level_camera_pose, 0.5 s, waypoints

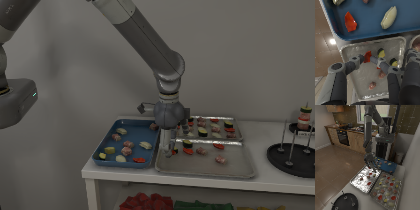R 38 440 776, 3 99 10, 30 -11 95, 15, tips 0 -21 176, 30 111 168, 0 17 178, -30 111 168. Base. Camera 491, 0 35 94, 100 1 0
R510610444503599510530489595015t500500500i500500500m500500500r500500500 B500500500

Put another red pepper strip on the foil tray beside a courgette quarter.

R509614444503599510530489595000t500502499m500495498
